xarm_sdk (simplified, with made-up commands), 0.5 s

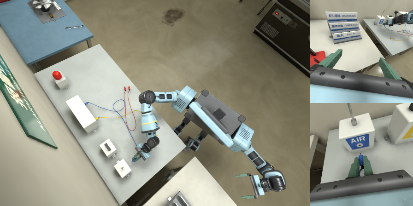R 674 -259 883, 73 -16 -67, -21 -98 1, 13. L 399 383 1055, 60 -60 -53, -70 -71 0, 110. Base. Camera 810 -189 2186, -41 -16 -90, -61 78 13
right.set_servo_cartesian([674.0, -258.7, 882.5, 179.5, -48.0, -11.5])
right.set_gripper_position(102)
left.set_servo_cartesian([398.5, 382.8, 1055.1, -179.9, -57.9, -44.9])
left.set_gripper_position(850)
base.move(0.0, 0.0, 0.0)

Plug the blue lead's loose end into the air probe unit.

right.set_servo_cartesian([702.0, -266.5, 880.3, 180.1, -48.0, -12.4])
right.set_gripper_position(0)
base.move(-0.1, -0.3, 0.0)
